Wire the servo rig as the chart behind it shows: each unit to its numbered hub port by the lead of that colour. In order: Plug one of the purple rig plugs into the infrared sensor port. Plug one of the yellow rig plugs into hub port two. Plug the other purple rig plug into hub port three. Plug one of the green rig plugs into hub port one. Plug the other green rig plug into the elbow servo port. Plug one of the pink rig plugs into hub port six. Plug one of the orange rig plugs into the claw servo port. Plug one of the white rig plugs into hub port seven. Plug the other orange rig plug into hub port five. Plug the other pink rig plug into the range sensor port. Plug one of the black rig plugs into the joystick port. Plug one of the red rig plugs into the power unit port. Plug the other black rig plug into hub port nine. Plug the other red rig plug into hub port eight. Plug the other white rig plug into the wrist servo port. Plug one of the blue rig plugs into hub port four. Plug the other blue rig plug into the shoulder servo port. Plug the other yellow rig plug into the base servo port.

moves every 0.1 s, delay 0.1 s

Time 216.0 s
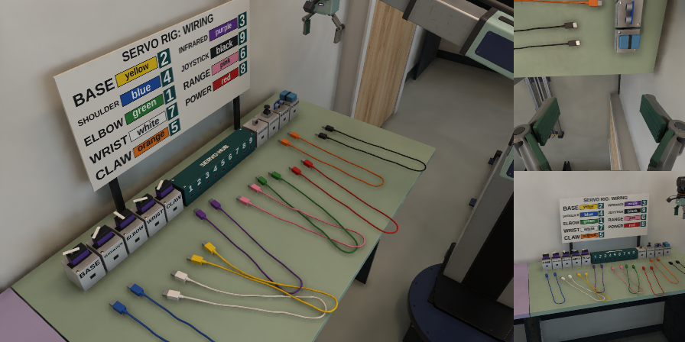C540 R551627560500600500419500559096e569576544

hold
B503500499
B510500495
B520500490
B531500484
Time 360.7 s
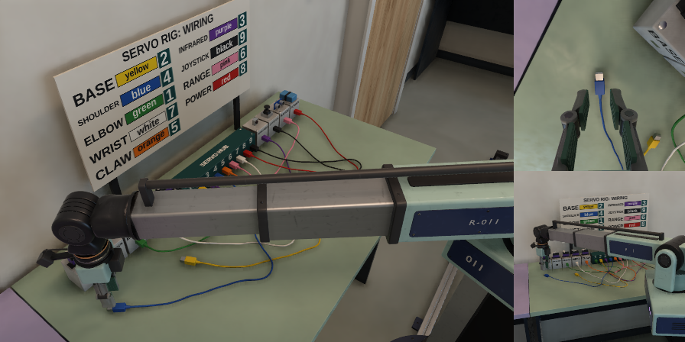C540 R424686370500600500494500600028e449627369

R505526501
R502520500
R501512500
R500506500
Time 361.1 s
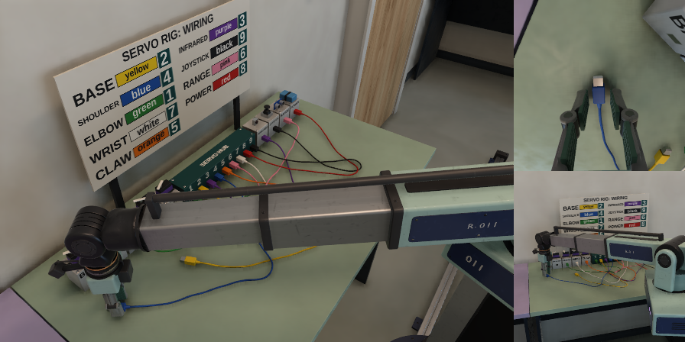C540 R426695370500600500494500600028e451635370

R500501500
hold
hold
R500500500500500500472
hold
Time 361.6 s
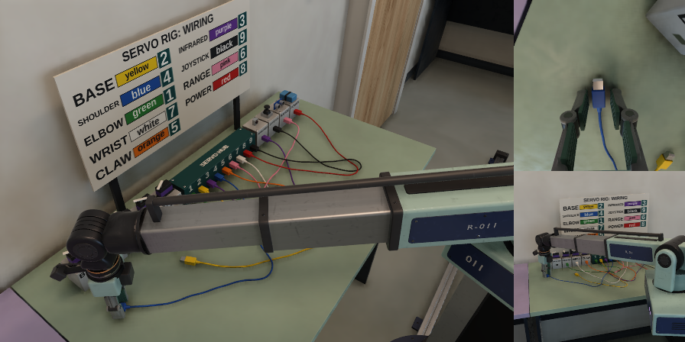C540 R426696370500600500494500600028e451636370

R500500500
hold
hold
hold
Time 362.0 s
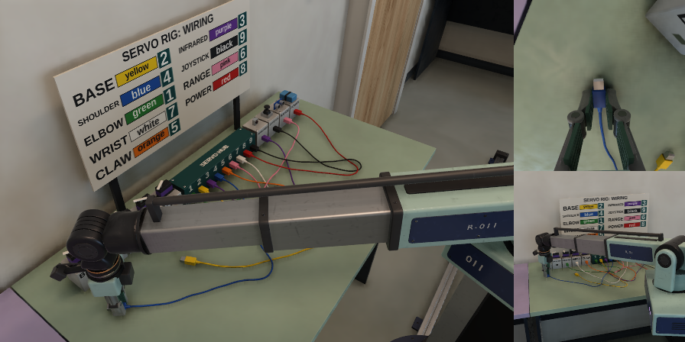C540 R426696370500600500494500600015e451636370

R500493501500502500500
R500481502500505500500
R500471506500510500500
R501470512500516500500
R501476519500520500500
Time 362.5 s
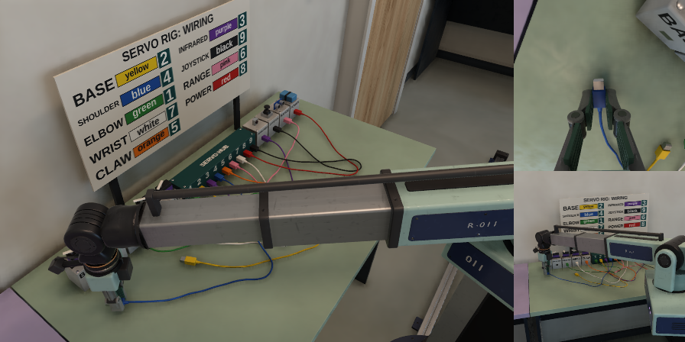C540 R426691371500600500499500600015e451631370

R502484525500523500500
R502491528500523500500
R502497530500523500500
R501501530500523500500
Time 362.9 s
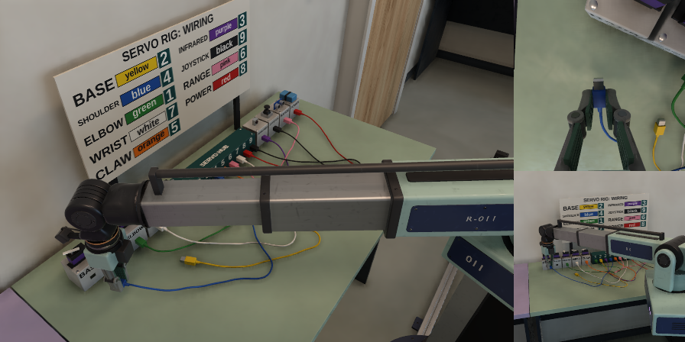C540 R427684379500600500525500597015e451625377

R500506531500523500500
R498512528500521500500
R496519524500517500500
R496520516500511500500
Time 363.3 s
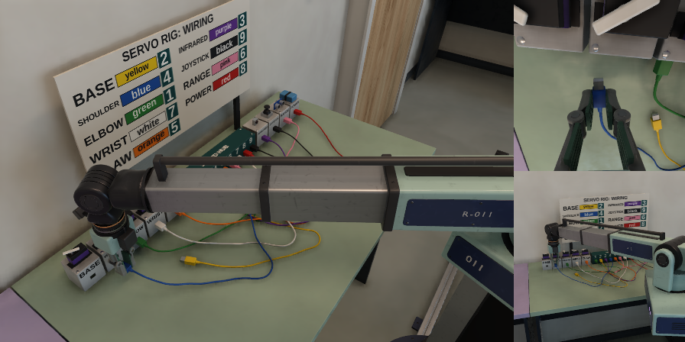C540 R427686389500600500551500586015e451627387

hold
R499505503500502500500
hold
hold
